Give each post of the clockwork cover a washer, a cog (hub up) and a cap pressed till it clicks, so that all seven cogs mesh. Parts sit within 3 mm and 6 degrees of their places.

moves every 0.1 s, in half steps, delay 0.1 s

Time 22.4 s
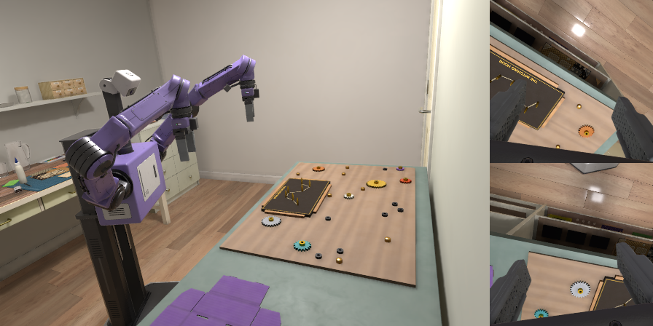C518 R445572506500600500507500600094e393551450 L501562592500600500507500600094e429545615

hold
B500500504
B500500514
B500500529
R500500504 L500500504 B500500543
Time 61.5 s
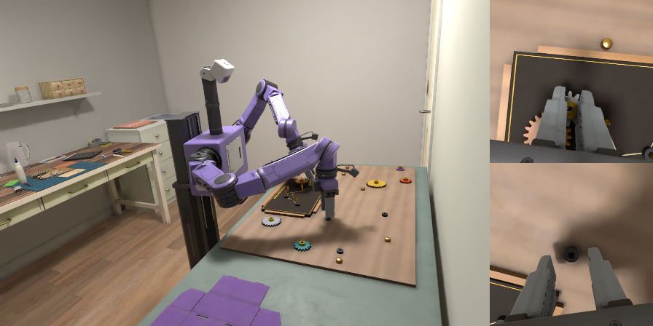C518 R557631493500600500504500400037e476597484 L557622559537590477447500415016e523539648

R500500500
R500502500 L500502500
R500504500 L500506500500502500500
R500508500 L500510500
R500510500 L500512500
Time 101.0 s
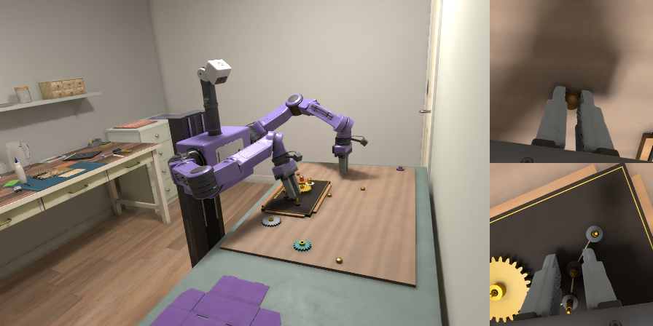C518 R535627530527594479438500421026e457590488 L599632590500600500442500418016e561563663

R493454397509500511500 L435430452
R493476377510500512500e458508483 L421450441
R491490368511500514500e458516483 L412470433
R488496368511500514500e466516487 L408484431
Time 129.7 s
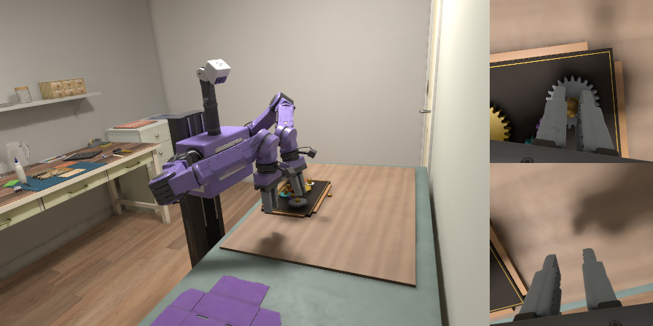C518 R509618482500600500444500417027e429589481 L538624518518597483430500429016e536554610

hold
L500500500
hold
L500502500
L500504500
L500508500
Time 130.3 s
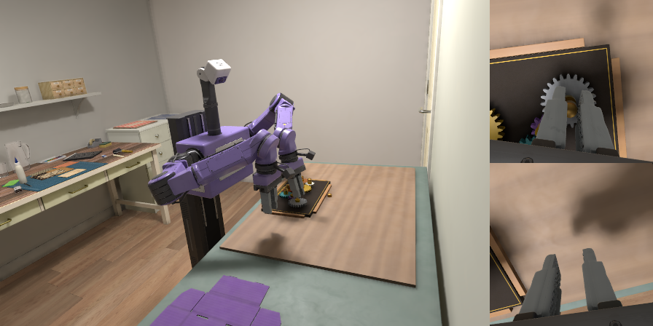C518 R508618482500600500444500417027e429589481 L537625518517597483430500429016e536554609

L500510500
L500510500
L501508502
L501506502
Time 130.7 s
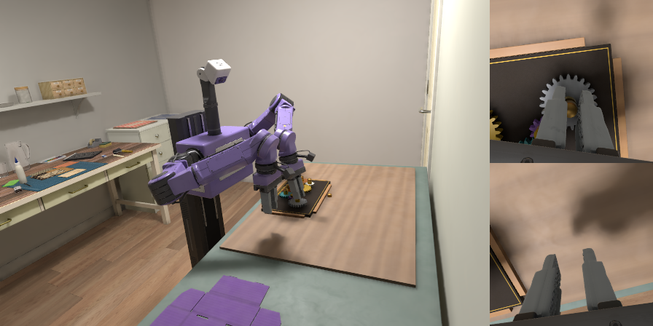C518 R508618482500600500444500417027e429589481 L537626518518597483430500429016e536554609

hold
L500502500500500500511
hold
hold
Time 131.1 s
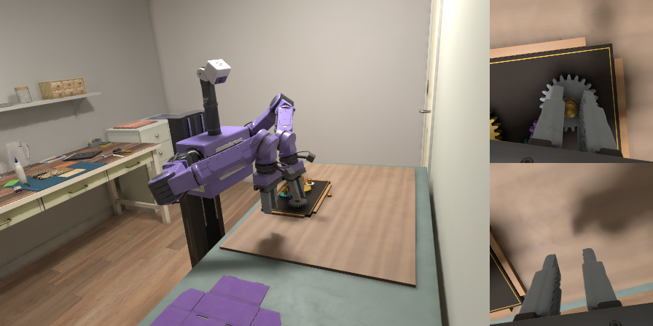C518 R508618482500600500444500417027e429589481 L538627518517597483430500429027e536554609

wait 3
L515476509500496500500
L536456519500494500500
L569452537500488500500
L594466552500484500500e537490552
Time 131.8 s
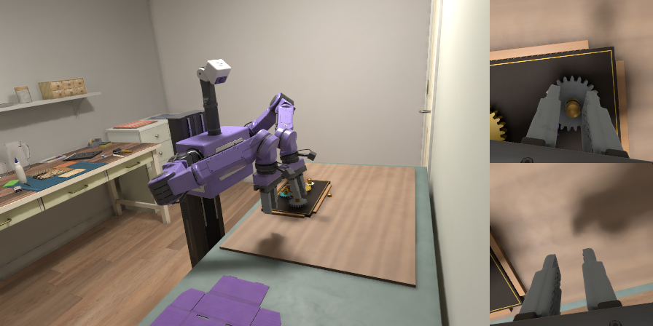C518 R508618482500600500444500417027e429589481 L540624519518597483431500428027e537553610

L613484560500480500500e546498556
L621500563500478500500
L619522563500480500500
L609542558500480500500
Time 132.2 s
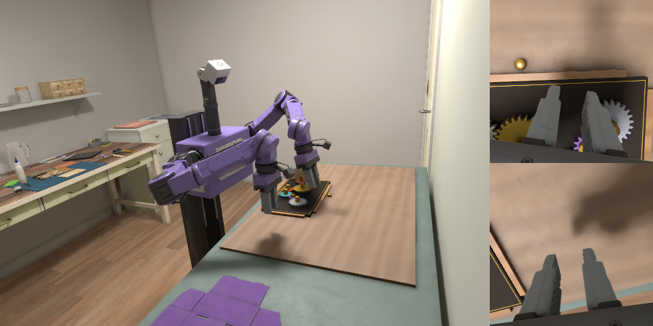C518 R508618482500600500444500417027e429589481 L556620528519597485438500421027e543552619

L581556545500486500500
L551560528
L524544514502496499500
hold
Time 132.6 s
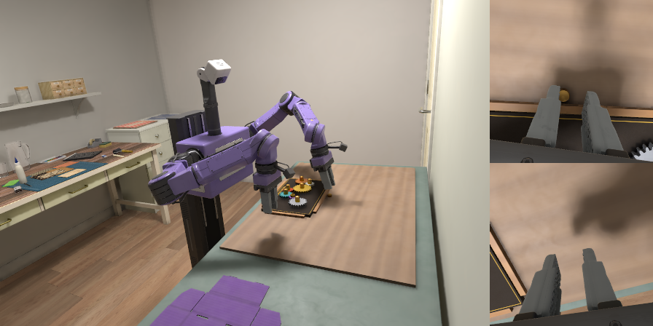C518 R508618482500600500444500417027e429589481 L571628536520597486445499416027e549555624

hold
hold
hold
L500510500
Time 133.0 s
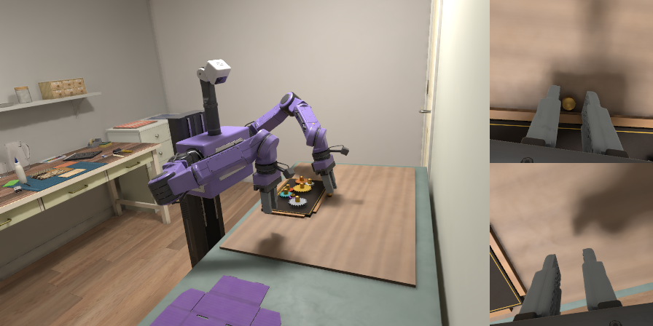C518 R508618482500600500444500417027e429589481 L572631536521597487446500416027e550556624

L500518500
L498526501
L500526500
L500522500
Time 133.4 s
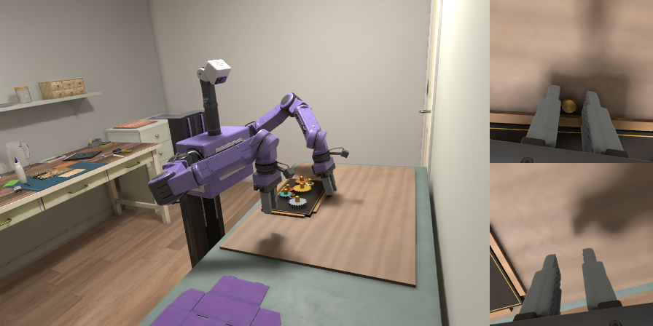C518 R508618482500600500444500417027e429589481 L572634536521597487446500416027e550556624

L500516500
hold
hold
hold
